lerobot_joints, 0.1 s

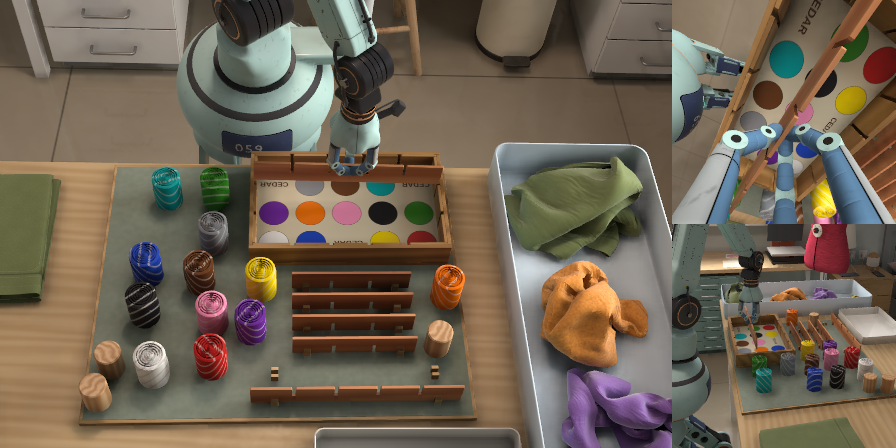R joints -34 1 135 -9 38 43, 243 167 940, -2 -3 -100, 100 -4 -2, 0, tips 0 -10 147, 5 5 145, -5 5 146. Torso joints 241. Base. Camera 1279 6 2206, -58 8 -81, 7 100 5
{"j1.pos": -33.7, "j2.pos": 1.3, "j3.pos": 134.8, "j4.pos": -9.4, "j5.pos": 38.5, "j6.pos": 43.3, "grip.pos": 0, "thumb_x.pos": 0.0, "thumb_y.pos": -10.1, "thumb_z.pos": 146.6, "index_x.pos": 5.3, "index_y.pos": 5.0, "index_z.pos": 145.4, "middle_x.pos": -5.1, "middle_y.pos": 4.9, "middle_z.pos": 146.0, "t1.pos": 241.4, "forward.pos": 0.0, "left.pos": 0.0, "turn_left.pos": 0.0}

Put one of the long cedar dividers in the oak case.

{"j1.pos": -33.7, "j2.pos": 1.7, "j3.pos": 135.0, "j4.pos": -9.5, "j5.pos": 37.9, "j6.pos": 43.4, "grip.pos": 14, "thumb_x.pos": 0.0, "thumb_y.pos": 12.4, "thumb_z.pos": 133.0, "index_x.pos": -17.8, "index_y.pos": -9.9, "index_z.pos": 126.2, "middle_x.pos": 18.3, "middle_y.pos": -11.0, "middle_z.pos": 125.6, "t1.pos": 241.4, "forward.pos": 0.0, "left.pos": 0.0, "turn_left.pos": 0.0}
